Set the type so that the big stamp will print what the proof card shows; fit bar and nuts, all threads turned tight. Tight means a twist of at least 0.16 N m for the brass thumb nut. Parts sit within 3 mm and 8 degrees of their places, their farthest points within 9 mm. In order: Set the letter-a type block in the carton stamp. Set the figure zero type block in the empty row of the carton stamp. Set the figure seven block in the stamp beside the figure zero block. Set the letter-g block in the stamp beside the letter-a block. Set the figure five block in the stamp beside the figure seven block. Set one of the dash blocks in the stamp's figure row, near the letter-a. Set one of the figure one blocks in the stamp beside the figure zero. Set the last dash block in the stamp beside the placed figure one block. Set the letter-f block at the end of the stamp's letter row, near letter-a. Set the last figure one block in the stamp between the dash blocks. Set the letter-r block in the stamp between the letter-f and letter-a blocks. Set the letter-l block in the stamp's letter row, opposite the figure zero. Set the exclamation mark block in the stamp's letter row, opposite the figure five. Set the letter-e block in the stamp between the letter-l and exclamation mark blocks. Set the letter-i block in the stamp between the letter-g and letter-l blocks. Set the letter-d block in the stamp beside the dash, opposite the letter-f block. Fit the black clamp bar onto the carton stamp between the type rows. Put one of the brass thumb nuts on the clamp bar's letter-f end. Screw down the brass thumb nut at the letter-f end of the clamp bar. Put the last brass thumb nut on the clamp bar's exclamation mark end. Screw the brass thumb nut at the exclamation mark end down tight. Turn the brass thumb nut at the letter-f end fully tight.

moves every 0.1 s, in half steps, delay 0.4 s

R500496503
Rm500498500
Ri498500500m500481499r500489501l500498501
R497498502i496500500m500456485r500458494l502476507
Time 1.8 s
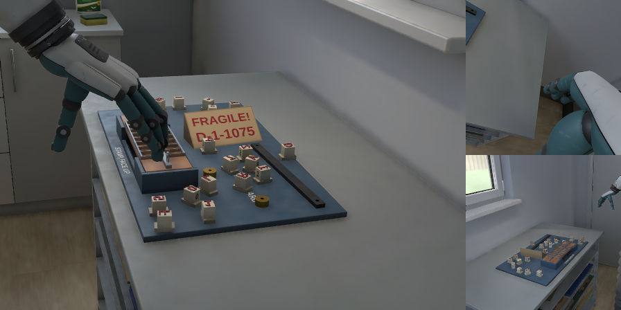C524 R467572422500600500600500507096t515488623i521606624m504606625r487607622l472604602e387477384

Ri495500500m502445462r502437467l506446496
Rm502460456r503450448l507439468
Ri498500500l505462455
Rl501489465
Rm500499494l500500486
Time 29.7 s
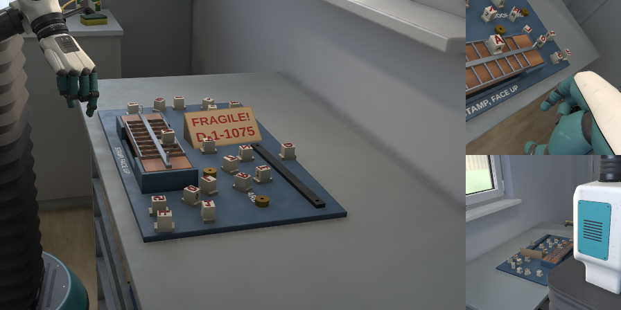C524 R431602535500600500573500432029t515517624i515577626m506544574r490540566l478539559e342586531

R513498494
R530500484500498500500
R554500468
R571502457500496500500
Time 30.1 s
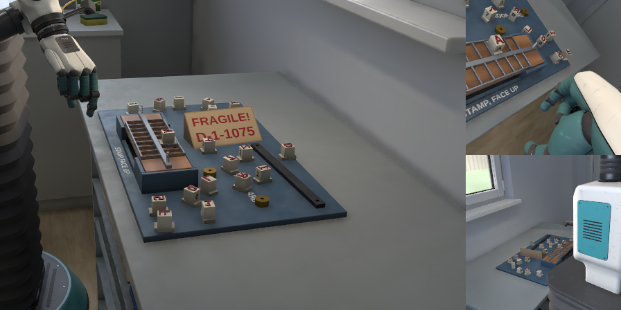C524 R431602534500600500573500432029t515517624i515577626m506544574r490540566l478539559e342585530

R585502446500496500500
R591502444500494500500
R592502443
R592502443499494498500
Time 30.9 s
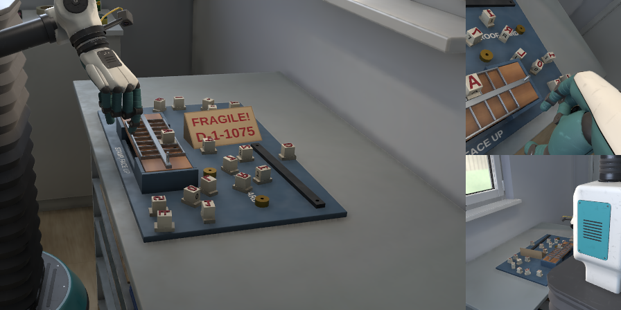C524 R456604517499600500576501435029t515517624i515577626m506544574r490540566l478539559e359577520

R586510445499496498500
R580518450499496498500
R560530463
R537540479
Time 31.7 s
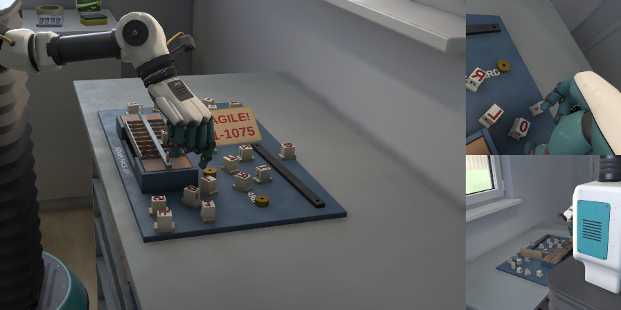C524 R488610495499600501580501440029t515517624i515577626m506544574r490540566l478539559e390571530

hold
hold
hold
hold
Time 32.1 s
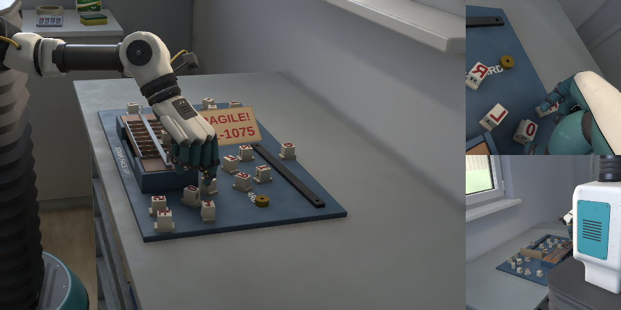C524 R489616494500600500580501440029t515517624i515577626m506544574r490540566l478539559e392571533

R496494501
hold
hold
R497496502
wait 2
R497510502t500505500i500495500
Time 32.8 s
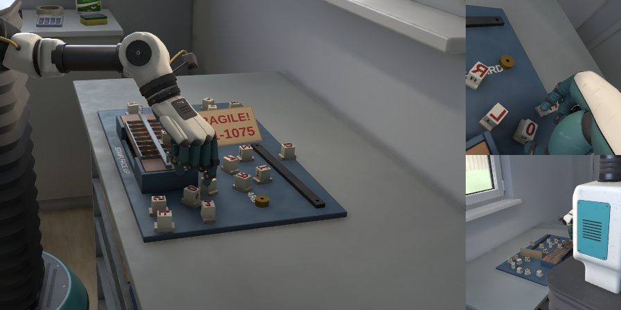C524 R489616494500600500580500440029t515517624i515577626m506544574r490540566l478539559e392571533

R497526502
R497536502i500495500
R498532501499500498500t500503500i500494500
R498520501t500503500
Rt500503500i500494499
R497496502t500503500i500494499
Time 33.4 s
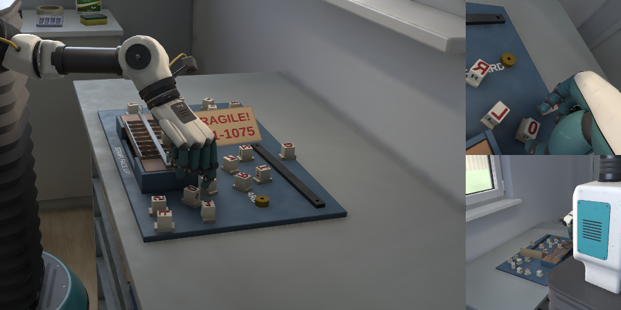C524 R489620494500600500580501440023t515521624i515573626m506544574r490540566l478539559e392572534

Rt500503500i500495500
Rt500504500
Ri500497500
Rt499504500i500495500
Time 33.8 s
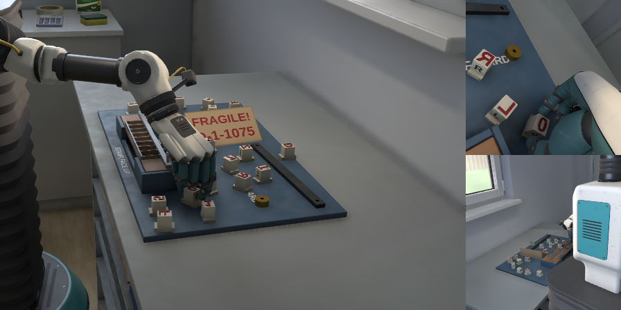C524 R489624494500600500580500440017t515524624i516568625m506544574r490540566l478539559e392573535

Rt500503499i500496499
Rt500508498i501491497m500500498r500500498l501500498
Rt501514496i502487495m501500497r500500497
Rl501501497
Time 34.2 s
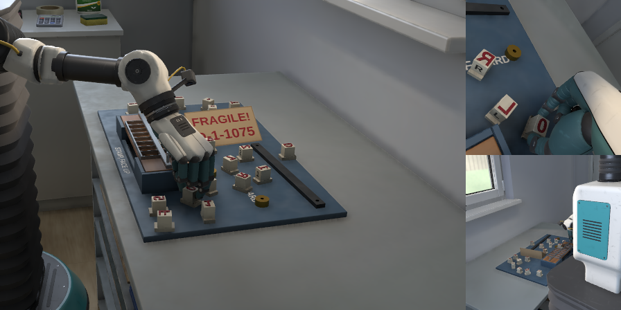C524 R489624495500600500580500440012t516527624i516563626m506544574r490540566l478539559e392573535

Rt502515496i502487496m500500497r500500497
Rm500500497r500500497l501500498
R498486501m500500497r500500497l500500498
R498468501
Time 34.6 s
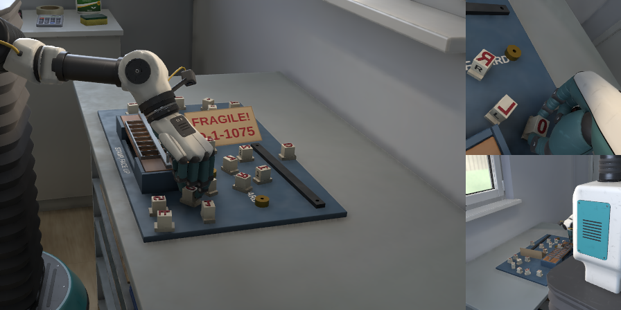C524 R489624494500600500580500440010t515528624i516561625m507544571r490540563l479539557e392573535

R497440502m500500497r500500497l500500498
R495416504
R490406513500494500500m500500497r500501498l500501498
R481416530500484500500
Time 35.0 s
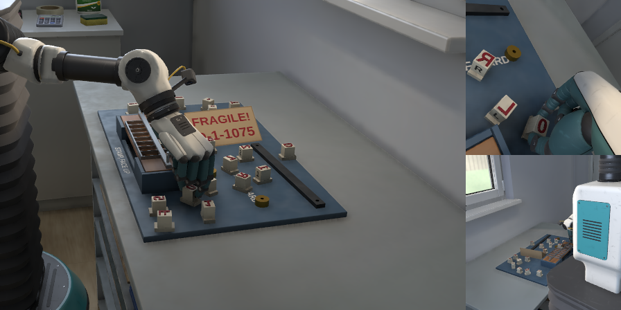C524 R489622494500600500580500440010t515528624i516561625m507544568r490540560l479540554e392572535

R465438556500472500500m500500497r499501499l500501499
R452458581500460500500
R440476598501452502500m500501498r499501499l500501499
R436490606501448502500
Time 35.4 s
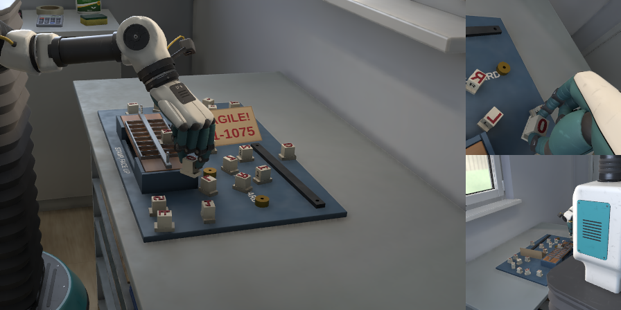C524 R488608496501600500582499442010t515528624i516561625m507544565r491540558l479540552e391571531

R437496608501448502500
R437500608501448502500r500502499
R437498608501448502500
R437500608501446502500
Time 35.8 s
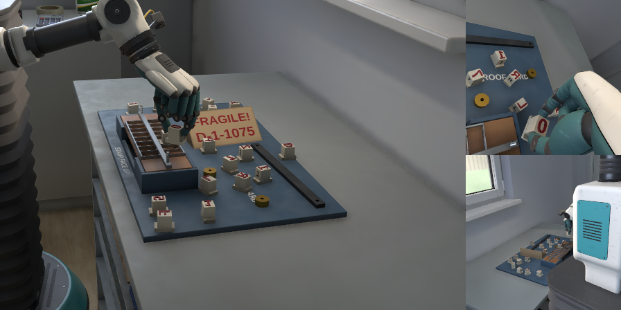C524 R478601514501600499596499471010t515528624i516561625m507545562r490542557l478542551e376574522

R442504601501450502500
R450512588503456500500
R465522566503468500500
R480534539500480500500
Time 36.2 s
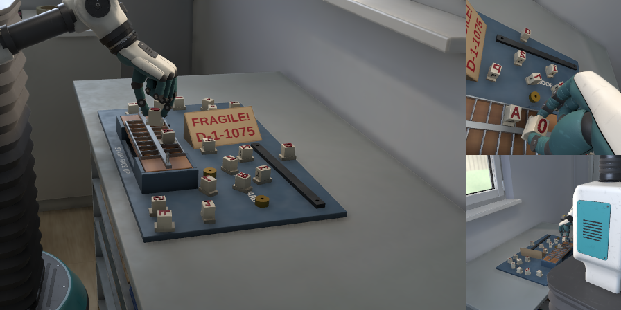C524 R466601535500600499600500505010t515528624i516561625m507545562r490543556l478542551e366576520

R492540519500492500500
R498538507
R500526503
hold
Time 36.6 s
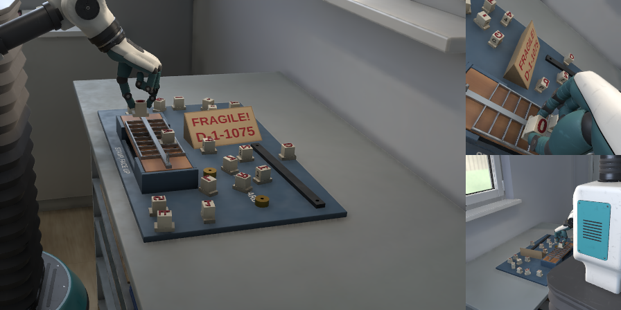C524 R458605548500600499596500528010t515528624i516561625m507545562r490543556l478542551e361581525

R498502501
hold
hold
hold
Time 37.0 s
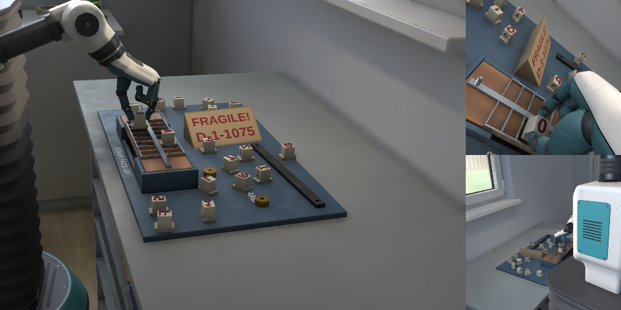C524 R458611549500600500596500529010t515528624i516561625m507545562r490543556l478542551e359583528

hold
R501498502
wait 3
R501498504
R501500504500498500500
R500502503
R500506503500498500500
R500510503
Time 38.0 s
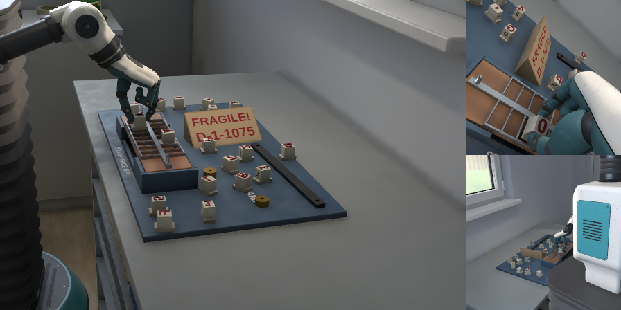C524 R458611549500600500596500529010t515528624i516561625m507545562r490543556l478542551e359583528

R500510503
R500508500
hold
hold
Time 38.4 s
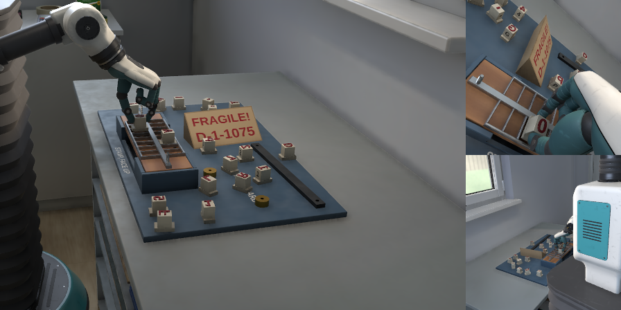C524 R458612549500600500595500530010t515528624i516561625m507545562r490543556l478542551e359583529

R500498503
hold
Rt501511497i501489496
Rt500504499i500496499
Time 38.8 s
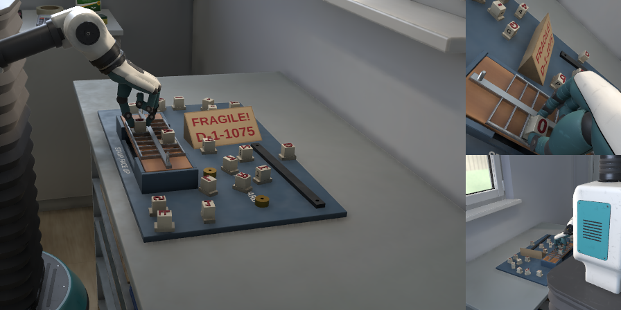C524 R458614549500600500595500530010t516528624i516561625m507545562r490543556l478542551e359584529

R498498501t500499500i500501500
Rt500497500i500503500
Rt500495500i500505500
Rt500488500i500515500m500500502r500500503l500500502
R498494501t500492500i500513500m500498507r500498506l501498505
R500480503t500496500i500508500m500499508r500499504l500499503
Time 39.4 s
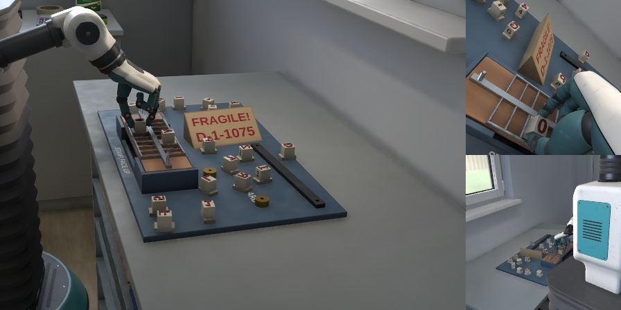C524 R458614549500600500595500530013t515526624i515563625m507545562r490543556l478542551e359584529

R500466503m500499508r500498505l501498505
R506462501500504500500m499500505r500499504
R515466496500510500500r500498503
R539474487500526500500m500500502r500500502l500500502
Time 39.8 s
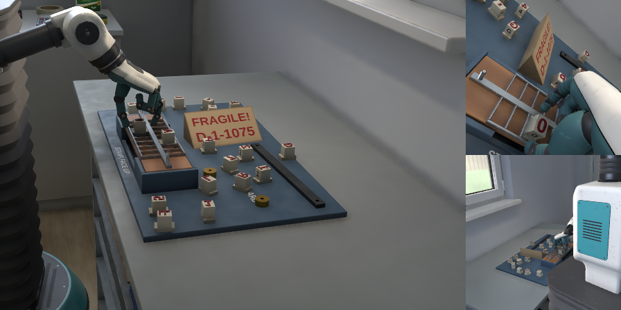C524 R458613549500600500595500530028t515517624i515577625m507544568r490542561l478540555e359583529

R560482479500542500500r500500502
R580490472500556500500
R589494468498564501500
R594496467498568501500
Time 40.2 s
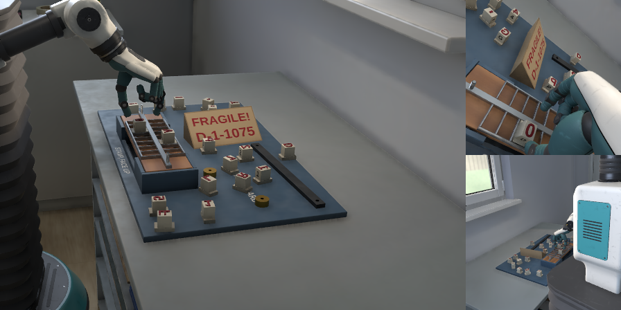C524 R460607548500600500597500526028t515517624i515577625m506544573r490540564l479539558e361582527

R594496467498570501500
R592498465499568498500
R592498465499568498500
R585502469497562500500
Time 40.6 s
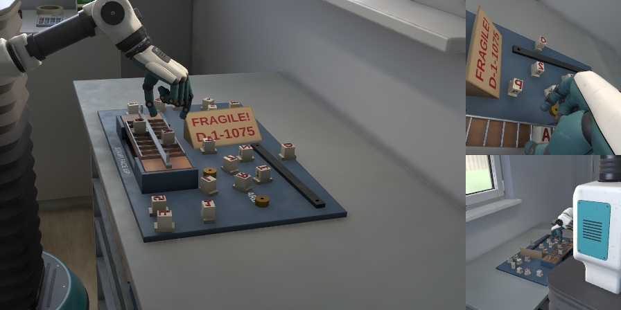C524 R476606542499600500599501488028t515517624i515577625m506543574r490540566l478539559e374585540

R576506473497556500500
R560518479496546498500
R542530482498534497500
R522540493499520498500
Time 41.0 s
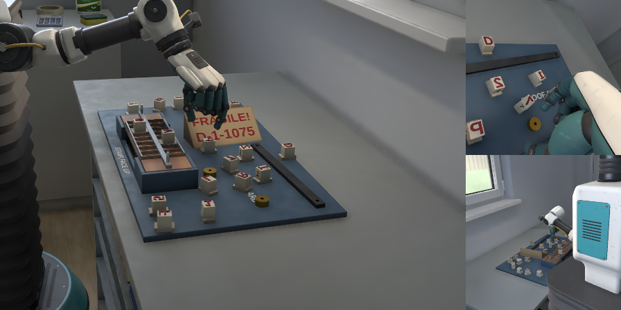C524 R496606534499600501581502441028t515517624i515577625m506543574r490540566l478539559e399577557

R508540497
R498530501
hold
R497502502
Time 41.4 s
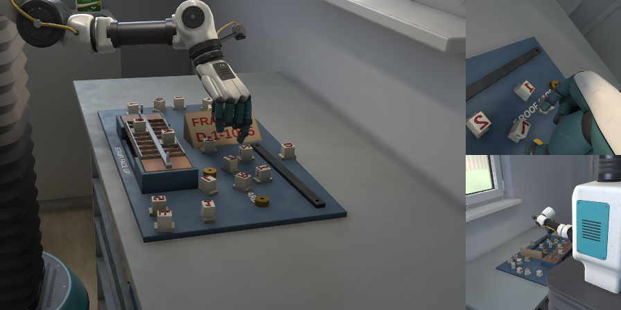C524 R505611530499600500565501424028t515517624i515577625m506543574r490540566l478539559e409568562

hold
hold
hold
hold
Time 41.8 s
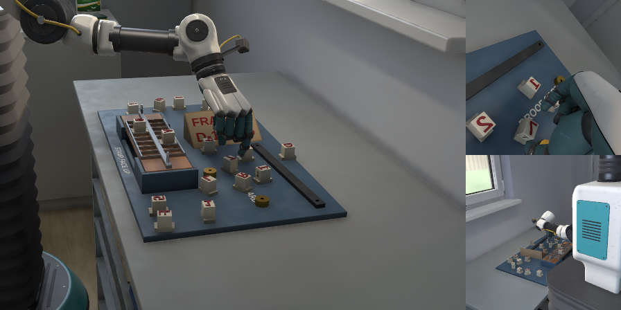C524 R506617530500600500563500422028t515517624i515577625m506543574r490540566l478539559e410566563

R496494501
hold
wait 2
R497510500t500505500i500495500
R497524500
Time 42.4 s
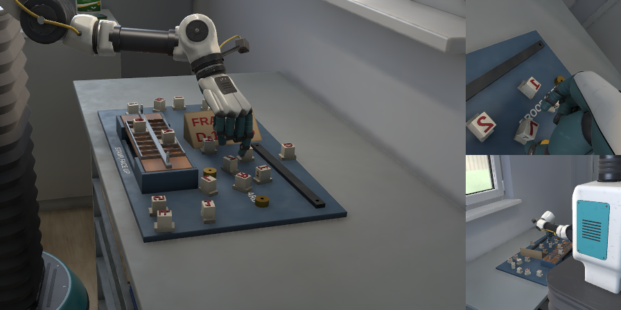C524 R506617530500600500563500423028t515517624i515577625m506543574r490540566l478539559e410566563

R496534501i500495500
R496532501t500504500i500495500
R496518501i500495500
Rt500503500i500495500
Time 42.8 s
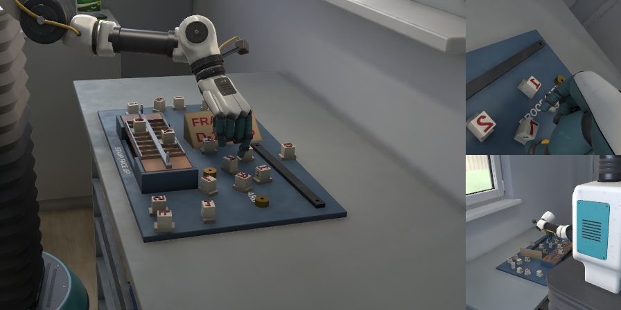C524 R506618529500600500563500422024t515520624i515574625m507543574r490540566l478539559e410566563

R498496501t500504500i500495500
Ri500495500
Rt500504500i500495500
Rt499504500i500494500
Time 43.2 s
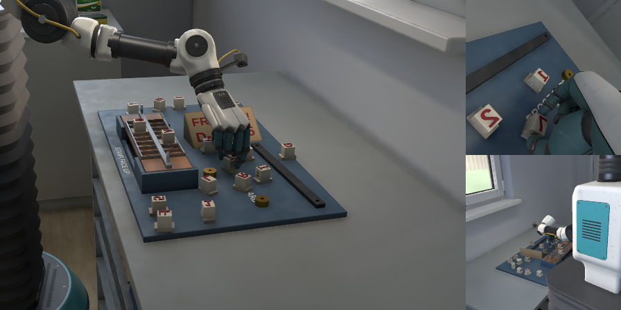C524 R506624529500600500563500422017t515524624i515568626m507543574r490540566l478539559e411566564

Rt500502500i500497499
Rt500507498i501492497m500500498r500500498l501500499
Rt501513496i502488495m500500497r500500497l501500497
Rt501515496i502487496m500500497
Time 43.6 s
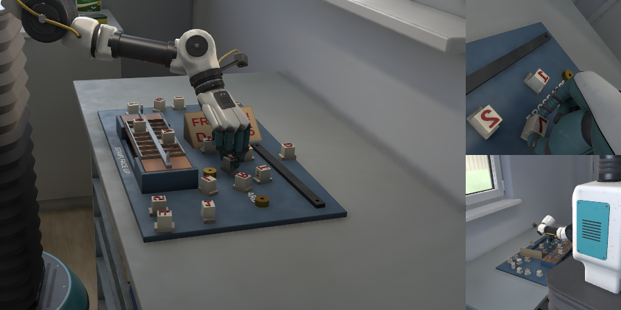C524 R506624529500600500563500423011t515527624i515563626m507543574r490540566l478539559e411566564

Ri502487496m500500497r500500497l501500497
Rm500500497r500500497
Rm500500497l500500498
R497486502i502486496m500500497r500500497l500500498
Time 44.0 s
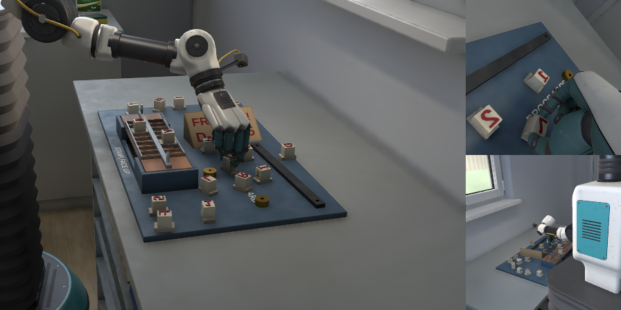C524 R506624529500600500563500422010t515528624i515561625m507544572r490540563l479539557e411566564

R497470502
R497444502t502514496m500500497r500501497l500501498
R496418501499500498500
R488406507499494498500m500500497r500501498l500501498
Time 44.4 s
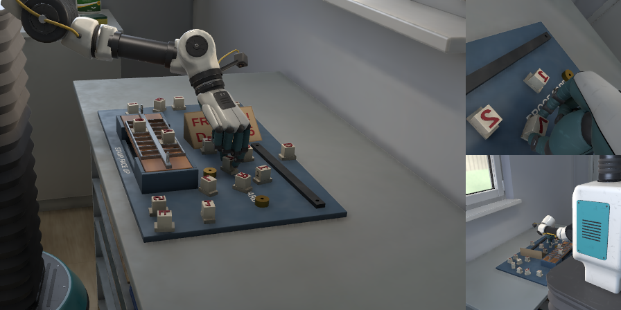C524 R506624529500600500563500422010t515528624i515561625m507544569r490540561l479539555e411566564

R473416514500484500500
R452436523500470500500
R434456532500456500500m500501498r499501499l500501499
R418474539500444500500
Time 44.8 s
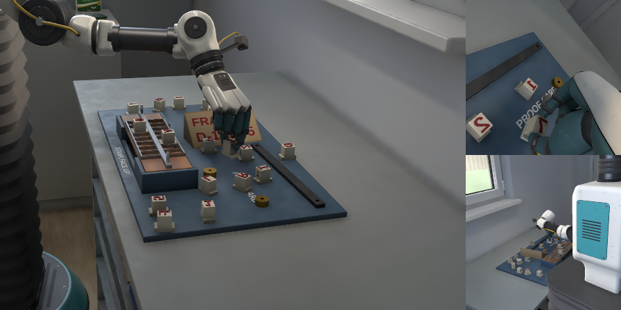C524 R505613529501600500563499423010t515528624i515561626m507544566r490541558l479540552e410567563

R409488546500436500500
R403494548500432503500
R398498552500432503500
R400498551501432502500
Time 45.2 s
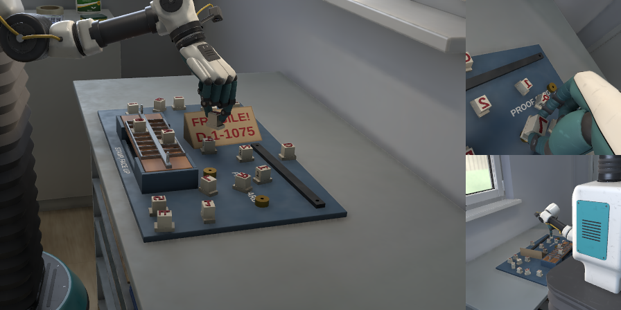C524 R496602534501600500579499439010t515528624i515561626m507545563r490542556l478541551e401575559

R399500549501430502500
R403502548501432502500
R417508543501442502500
R435518534503456500500
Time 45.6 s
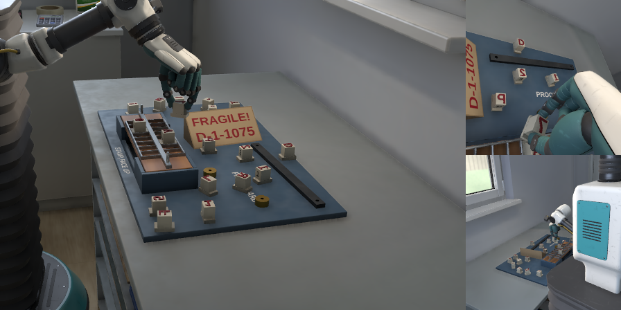C524 R475601545500600499599499485010t515528624i515561626m507545562r490542556l478542551e378586546

R463530521503472500500
R483540511
R497538505501496502500
R500532503
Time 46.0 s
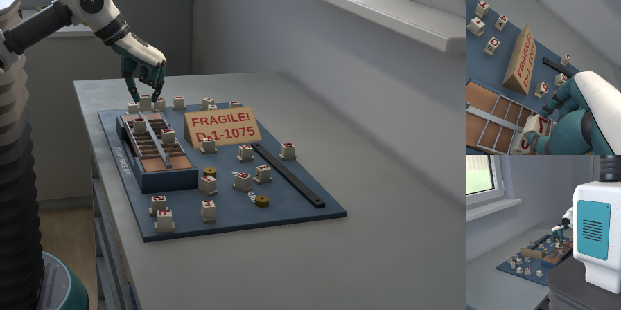C524 R459602553501600499598500522010t515528624i515561626m507545562r490542556l478542551e365586535

hold
hold
hold
hold
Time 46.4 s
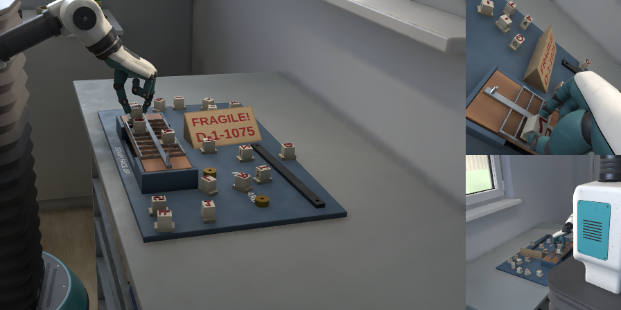C524 R456610555500600500595500531010t515528624i515561626m507545562r490542556l478542551e359586533

hold
R501498502
R502500503
hold
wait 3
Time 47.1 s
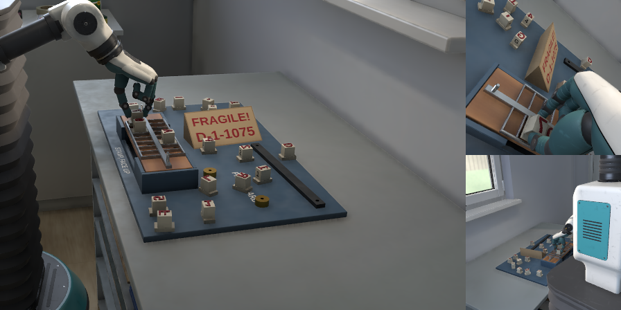C524 R456611554500600500595500531010t515528624i515561626m507545562r490542556l478542551e358586534

R500498500
R502502499
R500506500
R500508503
R500508503
R500508503
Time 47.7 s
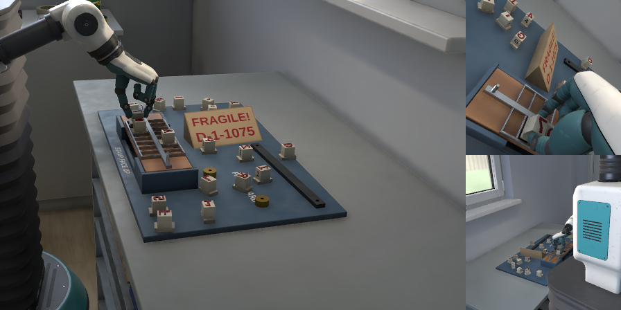C524 R456611554500600500595500531010t515528624i515561626m507545562r490542556l478542551e359587534

hold
hold
hold
R498498501t500509498i501491497r500501500
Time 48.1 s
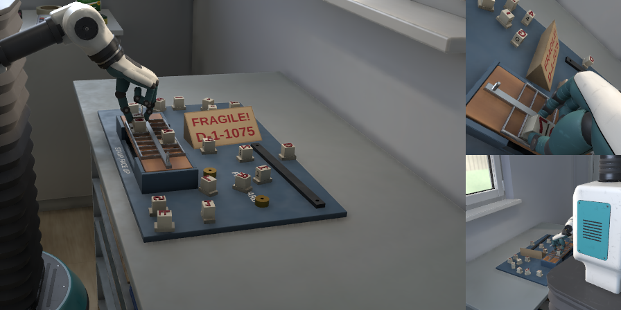C524 R457614554500600500595500531010t515528624i515561626m507545562r490542556l478542551e358587535

Rt500502500i500498500r500501500
R498498501t500498500i500501500r500499500
Rt500497500i500503500r500499500
R498498501t500494500i500508500m500500501r500499501l500500501
R498492501t500488500i500516499m500499505r500499504l500499504
R498478501t500492500i500512500m500499506l500499503
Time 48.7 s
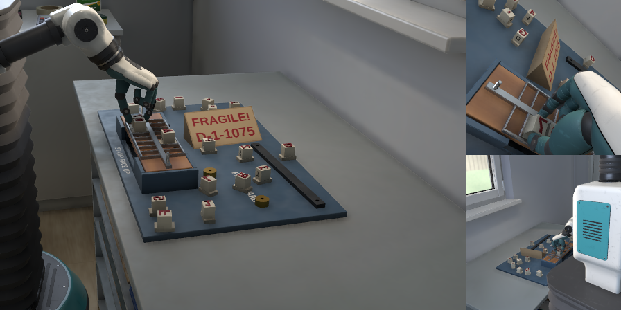C524 R456614554500600500595500531011t515527624i515562626m507545562r490543556l478542551e358587535

R501466504t500496500i500506500m499500506r500499507l501498505
R507464509m499500506l501500503
R519468521i500499500m500500505r500500504l500500503
R538476542500502500500m500499504r500500502l500500502
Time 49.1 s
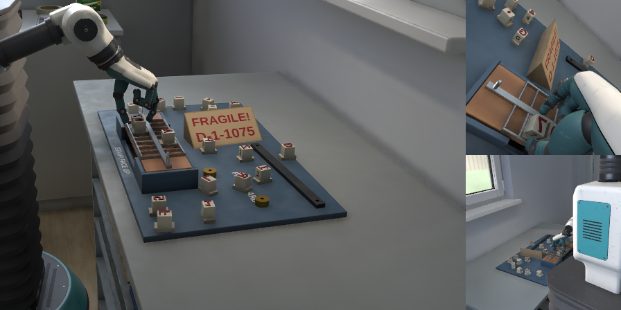C524 R456613554500600500595500531028t515517624i515576625m507544567r490541559l478541554e358587534

R558484561500504500500
R572490578500506500500m500500501r500500501
R578494583500506500500l501500501
R579496588499506498500
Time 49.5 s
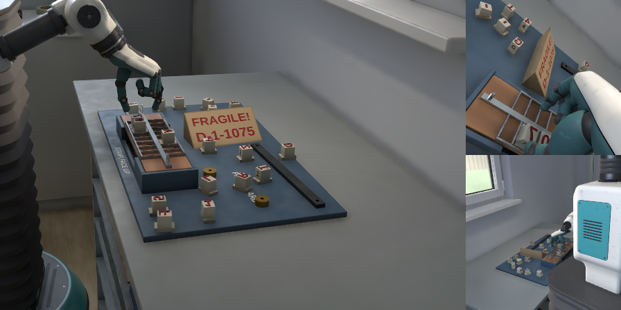C524 R459607556500600500595500530029t515517624i515577626m506544573r490540565l478540557e361587535

R580496585499506498500
R577502585l500499501
R571510577499504498500
R553526560499504498500
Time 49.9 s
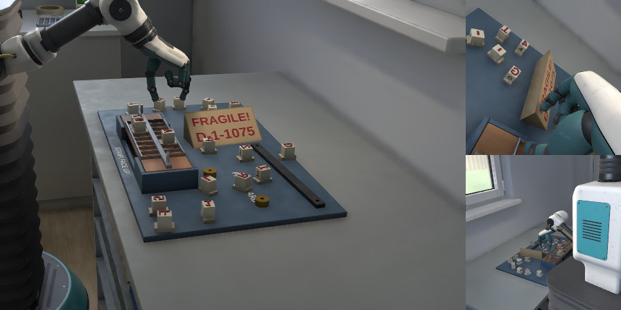C524 R475606573500600500596500526028t515517624i515577626m506544574r490540566l479540559e380589566

R534538540
R515542519
R504538505
R497524500
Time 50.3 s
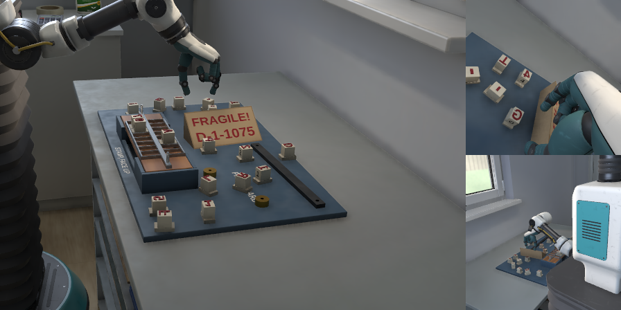C524 R490609588500600500597500524028t515517624i515577626m506544574r490540566l479539560e391583582

R497508500
hold
hold
hold
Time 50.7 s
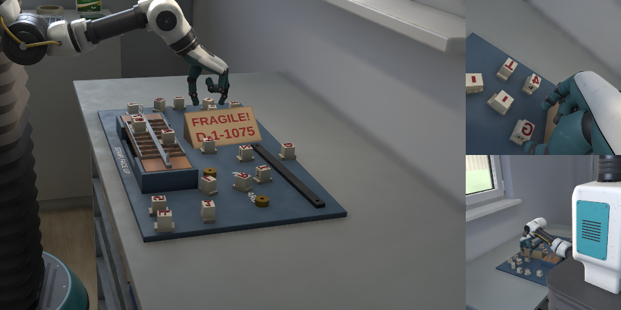C524 R492616590500600500597500523028t515517624i515577626m506544574r490540566l478539560e391583583

hold
hold
R496496501
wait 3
R498512504t500505500i500494500
R498526504
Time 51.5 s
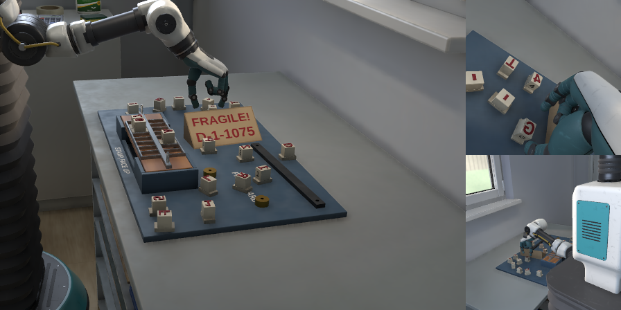C524 R492616590500600500597500523028t515517624i515577626m506544574r490540566l478539560e391583583

R498536504t500505500i500494500
R498532504501500502500t500504500i500494500
R497520502t500504500i500494500
R498506501t500504500i500494500
